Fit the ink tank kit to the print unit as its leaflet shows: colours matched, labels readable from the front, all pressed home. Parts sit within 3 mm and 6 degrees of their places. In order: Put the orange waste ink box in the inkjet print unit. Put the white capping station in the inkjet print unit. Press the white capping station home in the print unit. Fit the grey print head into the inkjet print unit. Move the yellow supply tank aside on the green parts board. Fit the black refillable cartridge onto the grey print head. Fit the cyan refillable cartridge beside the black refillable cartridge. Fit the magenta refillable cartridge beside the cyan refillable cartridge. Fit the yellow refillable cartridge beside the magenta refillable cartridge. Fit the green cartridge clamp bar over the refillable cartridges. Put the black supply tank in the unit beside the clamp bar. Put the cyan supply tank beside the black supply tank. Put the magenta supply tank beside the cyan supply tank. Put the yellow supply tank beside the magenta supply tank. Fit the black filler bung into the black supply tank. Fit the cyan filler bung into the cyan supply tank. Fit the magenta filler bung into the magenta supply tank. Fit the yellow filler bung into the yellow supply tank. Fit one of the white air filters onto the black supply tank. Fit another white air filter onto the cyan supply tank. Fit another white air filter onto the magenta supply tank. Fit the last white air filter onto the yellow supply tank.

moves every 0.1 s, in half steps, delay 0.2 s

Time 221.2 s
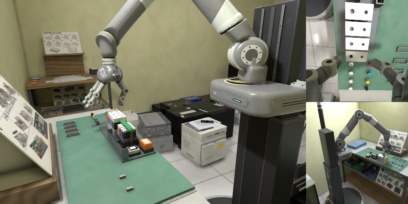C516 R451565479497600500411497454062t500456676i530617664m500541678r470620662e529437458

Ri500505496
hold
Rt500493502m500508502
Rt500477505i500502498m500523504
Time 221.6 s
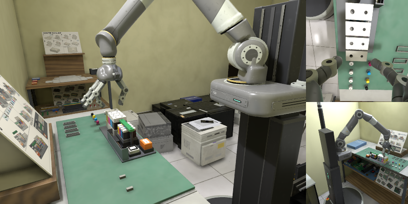C516 R451565479497600500411498454062t500456676i530622659m500541678r470624658e530437458

Rt500462503i500502498m500536503
Rt500460498m500538499
Rm500527496
Rt500484495
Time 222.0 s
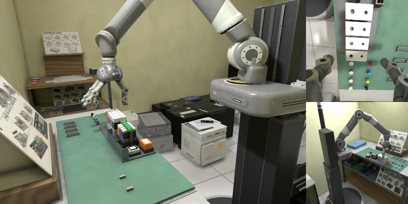C516 R451565479497600500411498454131t500422680i530624657m500577682r470624658e530437458

hold
Rt500497499
Rt500503500m500497500
R498496501t500512500m500489500
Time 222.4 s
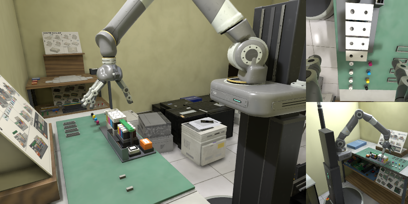C516 R451565479497600500411498454152t500408676i530624657m500590678r470624658e530437458

R497494503m500489500
R496494506t500510499m500490499
R493494509t500508499m500490499
R489496510t500507500m500489500
